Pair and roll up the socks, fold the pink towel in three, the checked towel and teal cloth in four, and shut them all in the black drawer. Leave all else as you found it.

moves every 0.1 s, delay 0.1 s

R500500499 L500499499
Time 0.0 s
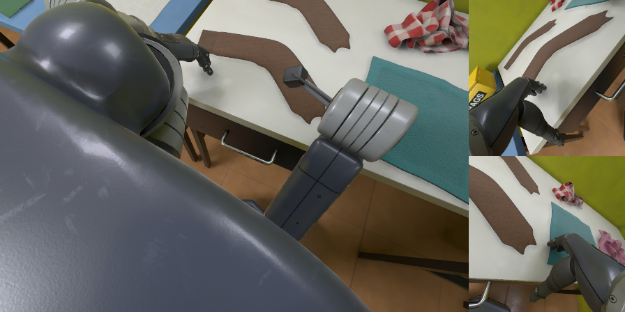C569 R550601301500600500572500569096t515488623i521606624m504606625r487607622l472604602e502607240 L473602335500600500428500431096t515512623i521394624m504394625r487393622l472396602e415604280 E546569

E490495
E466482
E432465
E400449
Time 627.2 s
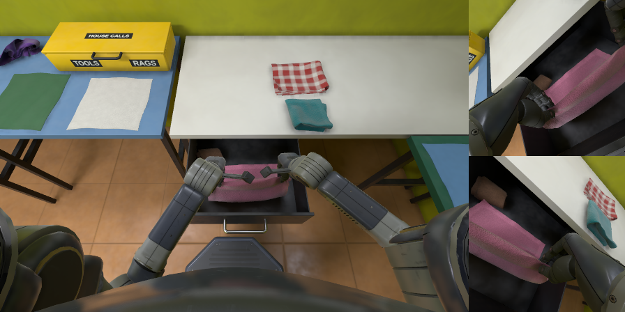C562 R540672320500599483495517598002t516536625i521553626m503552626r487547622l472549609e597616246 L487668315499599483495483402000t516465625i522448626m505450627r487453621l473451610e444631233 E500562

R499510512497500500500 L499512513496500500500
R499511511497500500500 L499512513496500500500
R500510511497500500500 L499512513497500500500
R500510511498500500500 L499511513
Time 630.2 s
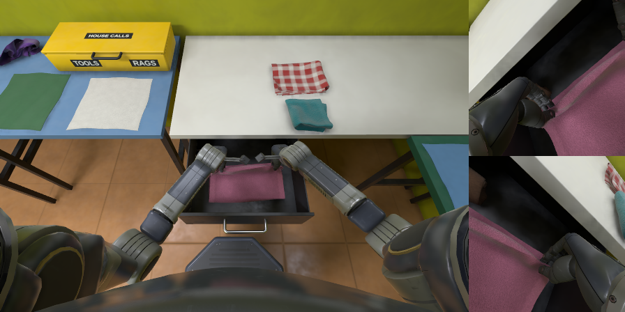C562 R540696342501599483496517599002t516536625i521553626m503552626r487547622l472549609e585622261 L487695340499599484495484401000t516465625i522448626m505450627r487453621l473451610e443632256 E500562

R500510504504500500500 L500511504503500500500
R500509503 L499510504503500500500
R500507502503500500500 L499508503503500500500
R500505502 L500506502503500499500
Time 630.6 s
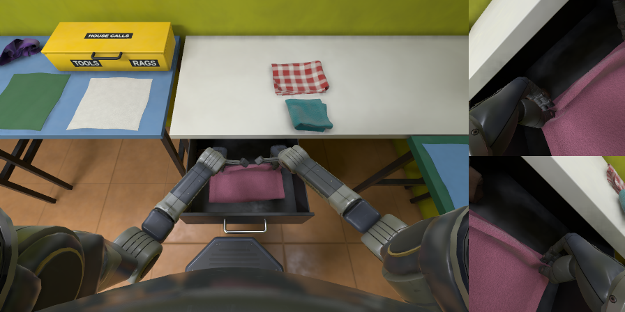C562 R540701344500599488495512599002t516536625i521553626m503553626r487547622l472549609e583624261 L487700342499599488494488401000t516465625i523448626m505450627r487453621l473451610e444631257 E500562

R500503501 L500504501
R500501500501500500500
hold
hold
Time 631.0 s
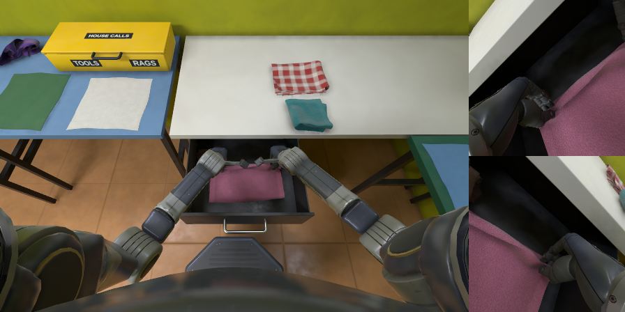C562 R540702345500599490495510599002t516536625i521553626m503553626r487547622l472549609e583624261 L487701343500599490494490401000t516465625i523448626m505450627r487453621l473451610e444631257 E500562

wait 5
Rt503533485i498482492m501491495r500503500l500503501 Lt503467485i497517493m499509495r500497501l499497500
Rt500514494i499500499m501503498r500508500l499512501 Lt501486494i498501498m499495498r499488502l498489501
Rt499493499i500513499m501516500r499520502l499519501 Lt500507499i499490499m499485500r498477502l499482501
Rt499485500i500517500m501513499r500521501l500517500 Lt500514500i501482500m501484500r500480500l500480500
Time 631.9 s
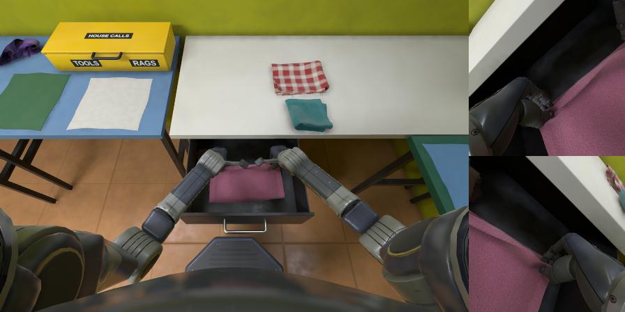C562 R540702345500599490495510599004t516537624i521556627m503556626r487553622l471556610e583624261 L487701343500599490494490401002t515464624i520446626m503446626r486445623l471444610e444631257 E500562

Rt499482500i500516498m501515499r501513499 Lt500517500i501481499m501483499r501487499l501489499
Ri500508499m500507499r501507498l501507499 Lt500510500i500489499m500490499r502495499l501493499
Rt500497500i500502499m500503500r500503499l501505499 Lt500503500i500497500m500496500r501498499l501496499
Ri500499500 Lt500499500
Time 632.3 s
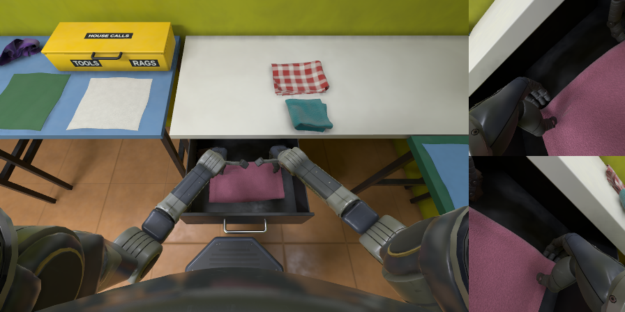C562 R540702345501599490495510599037t515520624i521573625m504572625r488571621l472573610e583624261 L487701343500599490494490401036t515479624i521427625m504428625r487428622l472428609e444631257 E500562

hold
Rt500501500 Li500501500
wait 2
R500497499501500500500 L499497499501500500500
R500494500502500500500 L499495500502500500500
R500491500504500500500e502500495 L500492500504500500500
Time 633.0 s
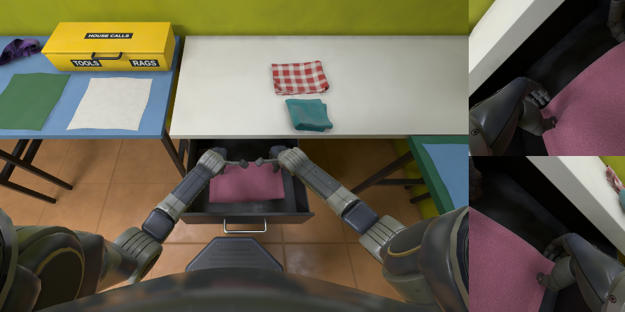C562 R540701345500600491495509599035t515522624i521572625m504572625r487572621l472574609e583624260 L487701343500600491494491401034t515478624i521429626m504429626r487428621l473426609e444632256 E500562

R500489499505500500500 L500488500505500500500
R499488498505500500500 L500487499505500500500
R499488499505500500500 L499488498505500500500
R499489498505500500500 L498488497505500499500
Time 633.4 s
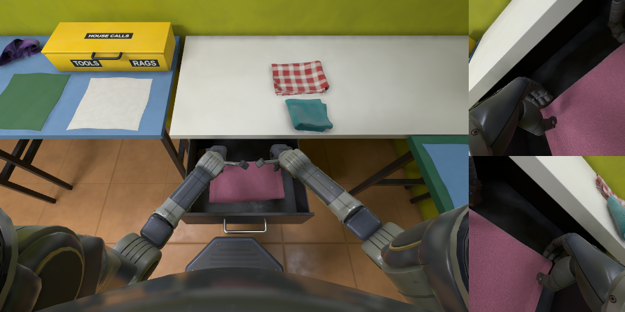C562 R540696345500600498495502600035t515522624i521572625m504572625r487572621l472574609e583625255 L487696343500600497494497400034t515478624i521429626m504429626r487428621l473426609e444632252 E500562

R498490497505500501500 L497488498505500499500
R497491497505500501500 L496489497505500500500
R497491497505500500500 L496489496505500500500
R497492497504500500500 L495489496505500500500
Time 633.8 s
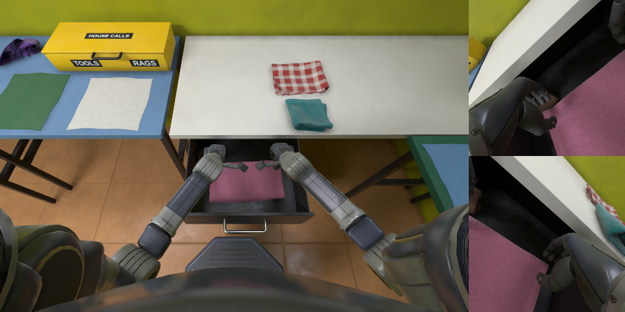C562 R540693345500600504495496600035t515522624i521572625m504572625r487572621l472574609e582625251 L486692343500600504494504400034t515478624i521429626m504429626r487428621l473426609e444632247 E500562

R497493497503500500500 L495491495504500500500
R498495498503500500500 L496494496
R498497498 L498496498502500500500
L499498499
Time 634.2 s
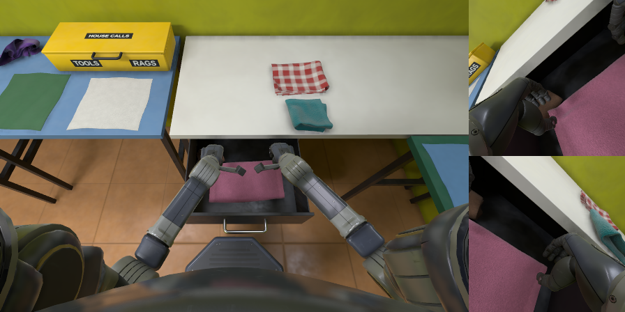C562 R539690344500600510495490599035t515522624i521572625m504572625r487572621l472574609e582626248 L484688342500600510494510401034t515478624i521429626m504429626r487428621l473426609e444632242 E500562

hold
hold
hold
R496500499501501500500t500508500i500493500m500492500r500492500l500491500 L496498498501499500500t500493501i500509500m500509500r500508500l500509500
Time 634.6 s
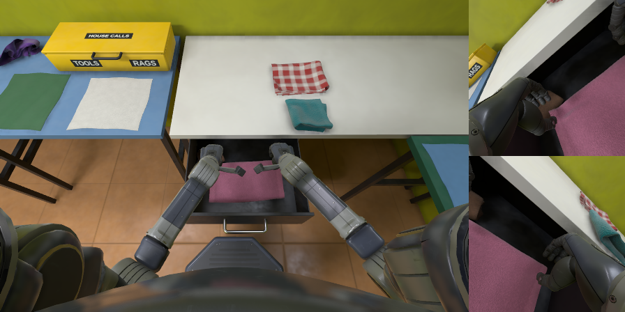C562 R538690344500599510495490599035t515522624i521572625m504572625r487572621l472574609e582626247 L484688341500599511494511401034t515478624i521429626m504429626r487428621l473426609e444632241 E500562

R492500498t500512500i500489500m500488500r500488500l500488500 L492497497t500489501i500513500m500513500r500512500l500512500
R487500497501502500500t500511500i500489500m500489500r500489500l500489500 L488496496502498500500t500489500i500509500m500508500r500511500l500511500
R484501498502503500500t500503500i500499500m500499500r500495500l501496500 L485495496504497500500t500494499i500506499m500505499r500505500l500505500
R483503498502503500500t501509497i500496499m500498499r500498500l501498500 L486495496504497500500t500497499r500502500
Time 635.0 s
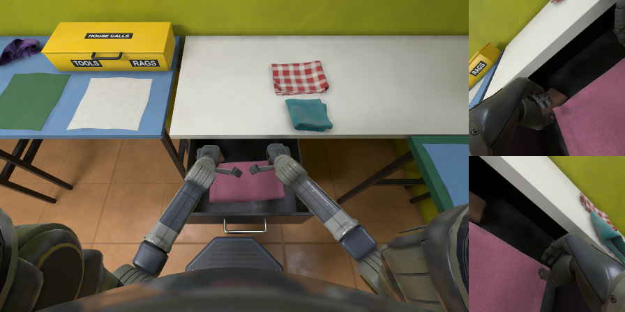C562 R534690344500599512498488599013t515533624i521561625m504560625r487560622l472562609e578627246 L480686341500599513497513401012t515467625i521440626m504439626r487440622l472438609e445632238 E500562

R483504498502502500500t500500499i500499500m500499500 L488496495504497500500t501492498i500505499m500504499r500501500
R483505499t500506498i500495499m500496499l500499500 L490496496503496500500t500499500i500501500m500501500
R483508499t501511497i500493498m500496499 L492497496502496500500t501492498i500504499m500502499
R485510499t501517494i500491497m500495498 L494498496502496500500t499503501i500498500m500499500
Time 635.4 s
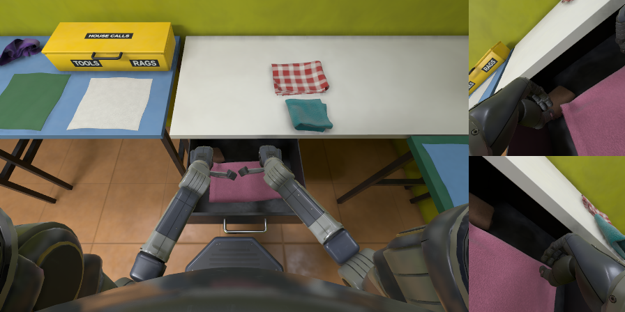C562 R526693344500599514500486599002t516540622i521556624m504558624r487559622l473561609e567631244 L475685339499598519503519402003t516462623i521444625m504443625r487441621l472439609e446631231 E500562

R488512499t499494503i500502502m500501501 L496498496503496500500i500498501
R493513500t499493503i500503501m500501501 L497498497502497500500m500499501
R497514499t500494502i500501500 L499500497
R499514499t500496501i500501500m500501500 L500500498500499500500
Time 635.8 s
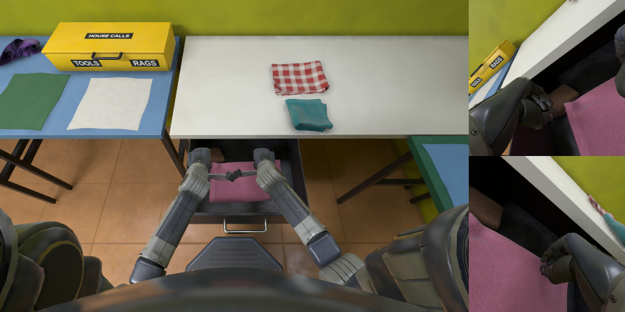C562 R523699343500599514500486599004t515538623i521557625m504557625r487559622l473561609e557632242 L473684338498598521507521403008t515465624i521442626m504442625r487441621l472439609e446630229 E500562

R500513499e467500492 L500500498500499500500
R500510499e477500496
R500507500e487500499
hold
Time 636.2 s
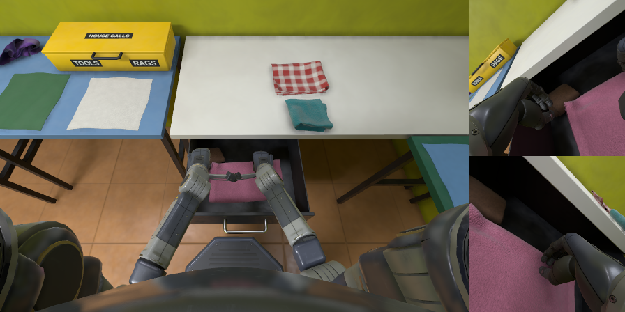C562 R522704344500599514500486599008t515535624i521558625m504558625r487559622l473561609e546632240 L473684338498598521508521403008t515465624i521442626m504442625r487441621l472439609e446630229 E500562

hold
hold
R502500499
R505500499
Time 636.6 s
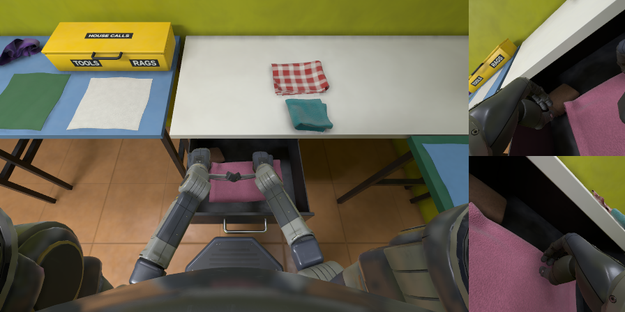C562 R523704344500599514500486599008t515535624i521558625m504558625r487559622l473561609e547632240 L473684338498598521508521403008t515465624i521442626m504442625r487441621l472439609e446630229 E500562

R508500499
R510500499
R511500499500501500500e526500506
R511499499
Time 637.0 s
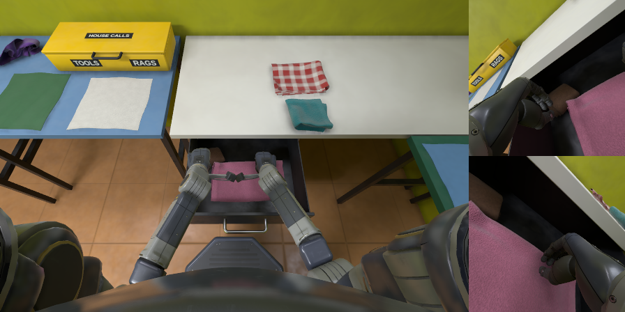C562 R526704344500599514500486599008t516535624i521558625m504558625r487559622l473561609e552632241 L473684338498598521508521403008t515465624i521442626m504442625r487441621l472439609e446630229 E500562

R511500499t499499501
R510500499
R509500499
R509500499
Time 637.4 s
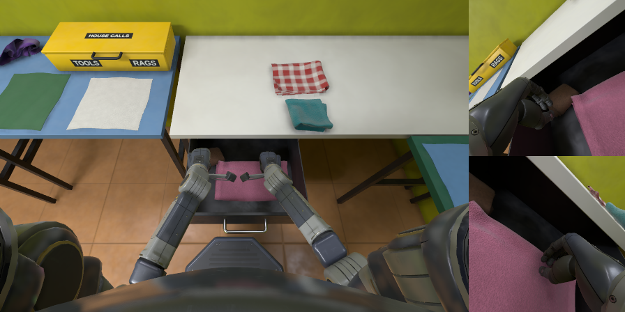C562 R530704343500599514501486599008t515536625i521558625m504558625r487559622l473561609e562632243 L473684338498598521508521403008t515465624i521442626m504442625r487441621l472439609e446630229 E500562

R506500499
R504500499
Rt498499500
hold
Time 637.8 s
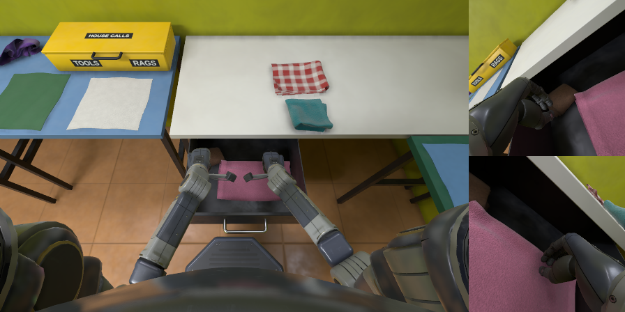C562 R533704343500599514501486599007t515536625i521558625m504558625r487559622l473561609e565631244 L473684338498598521508521403008t515465624i521442626m504442625r487441621l472439609e446630229 E500562

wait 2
Rt499499499
Rt499498499 L500501499
L500504499
Ri500501500m500501500r500499500l500499500 L499509498499500500500
Rt500504499i500499499m500500501r500495500l500495500 L499514498
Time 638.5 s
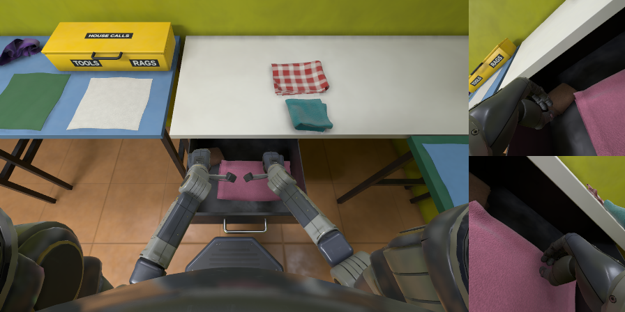C562 R533704343500599514501486599008t515535623i521558625m504558625r487559622l473561609e565631244 L473686338498598520508520402008t515465624i521442626m504442625r487441621l472439609e446630229 E500562

Rt501509498i500496499m500498500 L499518498
Rt502515496i499492498m500496499 L500519498500501500500
Rt502514495i499493498m500497498 L500519498499501500500
R500499500t501507498m500498499r500498500l500499500 L500519499
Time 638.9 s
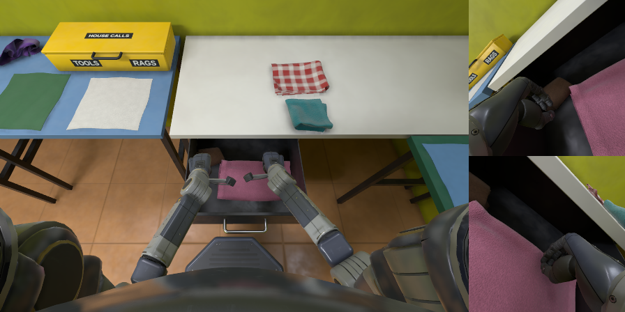C562 R533704343500599514501486599000t516546621i520554624m504555624r487554622l472556609e565631244 L473695337498598519507519402008t515465624i521442626m504442625r487441621l472439609e446631231 E500562

Rt500501500i500498499l500498500 L500518499
R500499499t500498501i500499500m500501501 L499516500
Rt500497501r500499500 L500513500
Rt500496501i500499500 L500509500
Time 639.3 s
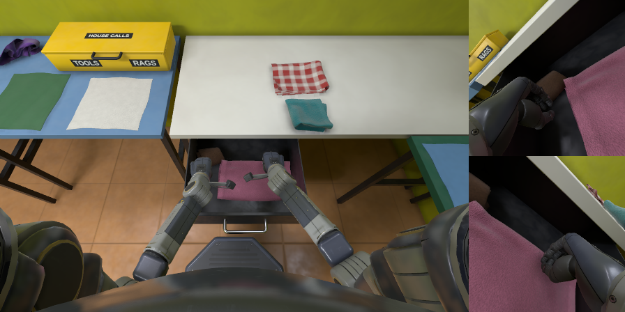C562 R533704343500599514501486599000t515544622i520555625m504555624r487552622l472554609e566631243 L473702337498598519507519402008t515465624i521442626m504442625r487441621l472439609e446631233 E500562

Rt501496501 L500505499
Rt501496501i500501500 L500502499
Rm500501501
hold
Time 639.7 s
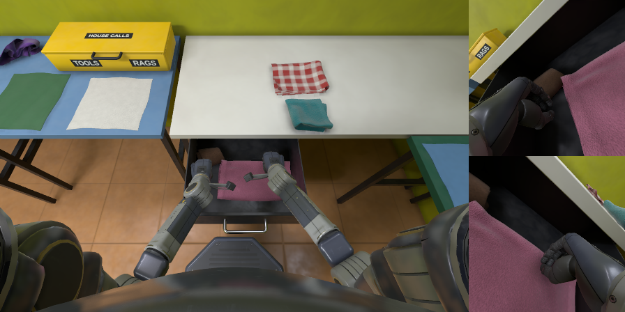C562 R533704343500599514501486599001t515540623i520556625m504556625r487552622l472554609e566631244 L473703337498598519507519402008t515465624i521442626m504442625r487441621l472439609e446631234 E500562

Rt500498501
hold
Rt500498501e510498506
Re519496511
Re520495514
Re519494514
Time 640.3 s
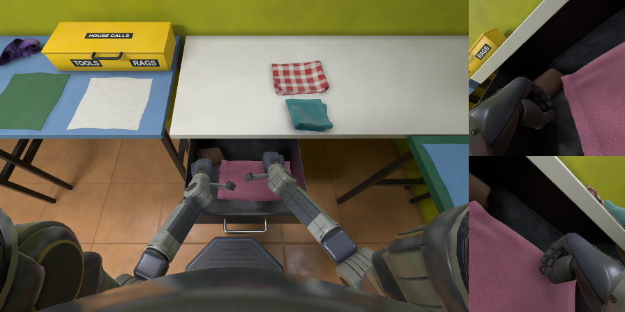C562 R533704343500599514501486599002t515539624i520556625m504556625r487552622l472554609e572630247 L473703337498598519507519402008t515465624i521442626m504442625r487441621l472439609e446631234 E500562

Re514495511 L500500501
R500500499501499500500 L500500503501501500500
R499500500502499500500 L500500506502501500500
R500500500502499500500 L499500509502500500500
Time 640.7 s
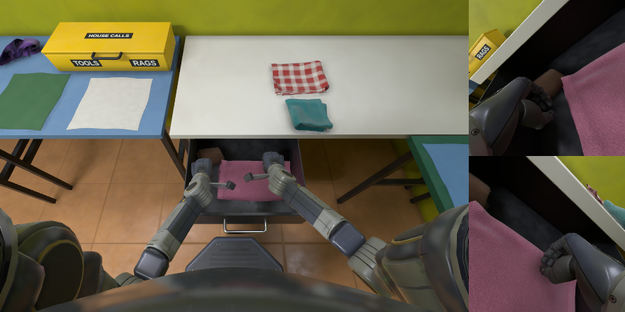C562 R533704343500599515500485599002t515539624i520556625m504556625r487552622l472554609e575628250 L473704338498598520506520402008t515465624i521442626m504442625r487441621l472439609e446631235 E500562

R500500502504499500500 L499499512503500500500
R501500504506499500500 L500499512505500500500
R500499506508499500500 L500500511506500500500
R499499508509499500500 L500499511506500500500
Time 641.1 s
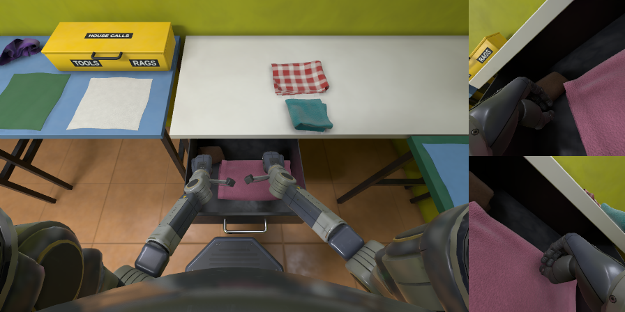C562 R533704345500598520499480598003t515538624i520556625m504556625r487552622l472554609e574629248 L473704343498597524506524403008t515465624i521442626m504442625r487441621l472439609e445632238 E500562

R499499511508498500500e484504495 L500499511506500501500
R500499513508498500500e482504497 L500499511506500501500
R500499514509499501500e479504498 L500499511506500500500
R499500512509499501500e488502503 L500499511506500500500
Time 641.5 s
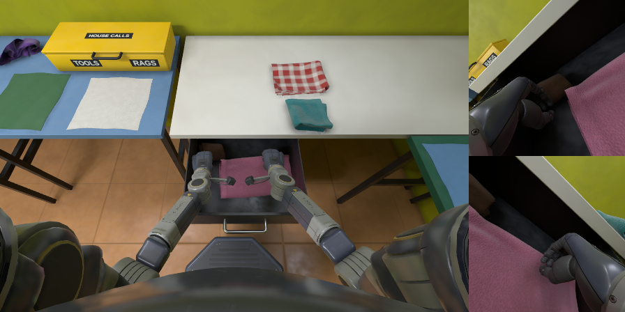C562 R533703351499594534497466594003t515538624i520556625m504556625r487552622l472554609e564631245 L473703349498594534506534406008t515465624i521442626m504442625r487441621l472439609e444632243 E500562

R500501510508499500500e504499512 L500499511506500500500
R500500511507499500500 L500499511505500500500
R500499512507500500500 L500499511505500500500
R500499512507500500500 L500499512505500501500
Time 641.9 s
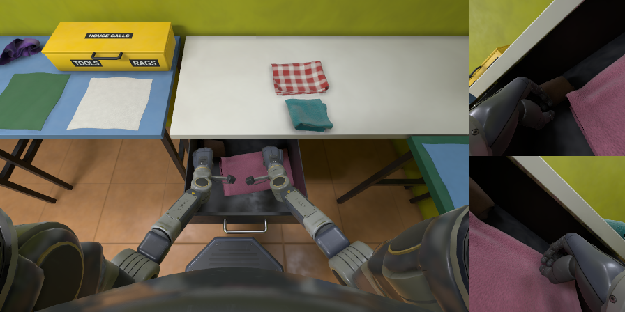C562 R532704357498590544495456590003t516538624i520556625m504556625r487552622l472554609e568630253 L473703355498591542506542409008t515465624i521442626m504442625r487441621l472439609e444632248 E500562

R500499512507500501500t499497501i501502501m500502500r500507500l500505500 L500500511505500501500
R500499512507500501500t499496501 L500499511504499500500
R500499511506499500500l500506500 L500499511504500500500
R500500511506499500500t500497500i500501500 L500499511505500500500
